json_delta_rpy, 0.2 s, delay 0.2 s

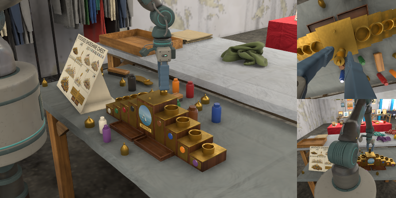R 597 -139 905, 0 0 -100, 37 93 0, 36. Base. Camera 45 -1201 1340, 39 84 -38, 90 -43 -3

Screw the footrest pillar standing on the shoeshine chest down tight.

{"arm": {"position": {"x": -6.3, "y": -2.3, "z": 0.3}, "rotation": {"roll": 0.0, "pitch": 0.1, "yaw": 25.4}}}
